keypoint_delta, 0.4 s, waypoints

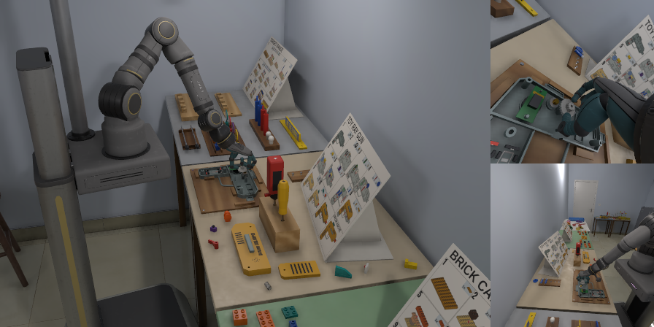R -15 855 1588, 0 100 0, 100 0 -5, 16, tips 14 19 91, 15 57 92, 5 38 53. Base. Camera 901, 0 46 89, 100 1 0

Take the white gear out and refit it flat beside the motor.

R501506498514499498484499500t500506498i501492497m500500500
